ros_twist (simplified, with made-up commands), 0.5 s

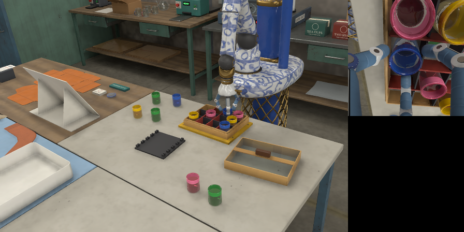R 357 79 69, -1 0 -100, 93 -36 -1, 54, tips 0 -35 146, 30 17 146, -31 17 146. Base. Camera 1631 980 887, -62 -62 -47, -68 73 -8

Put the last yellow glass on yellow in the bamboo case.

twist: {linear: {x: 0.041, y: -0.076, z: 0.078}, angular: {x: 0.00, y: 0.00, z: 0.02}}
gripper: {position: 0.061}
thumb: {thumb_x: 0.000, thumb_y: -0.006, thumb_z: 0.000}
index: {index_x: 0.006, index_y: 0.002, index_z: 0.000}
middle: {middle_x: -0.003, middle_y: 0.002, middle_z: 0.000}
cmd_vel: {linear: {x: 0.000, y: 0.000}, angular: {z: 0.000}}
